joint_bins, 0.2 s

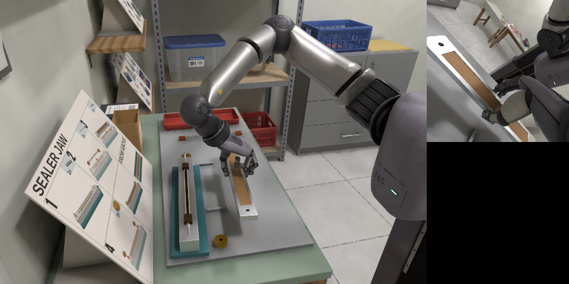R joints 132 42 37 103 141 93 38, 375 -189 96, 1 0 -100, -100 5 -1, 33, tips 13 14 104, 20 60 106, 5 60 106, -8 36 47. Torso joints 707. Base. Camera 525 413 544, -13 -85 -51, -99 16 -1

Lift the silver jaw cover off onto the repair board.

114 126 125 129 120 113 126 58 128 128 128 128 128 128 128 128 128 128 128 128 128 128 128 128
